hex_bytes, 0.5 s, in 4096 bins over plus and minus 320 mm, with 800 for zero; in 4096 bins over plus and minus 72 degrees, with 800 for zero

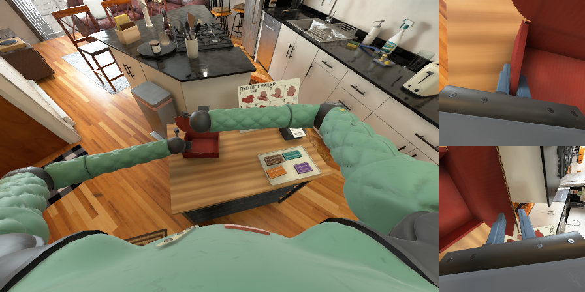R -67 533 569, 2 60 80, 2 -80 60, 25. L -213 756 540, 1 81 59, 100 0 -2, 9. Base. Head -3 54. Camera 778, 0 82 58, 100 0 0

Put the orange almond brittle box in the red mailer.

6187966C5AA08537C89D184380E7808037D680CBA6800800800800800
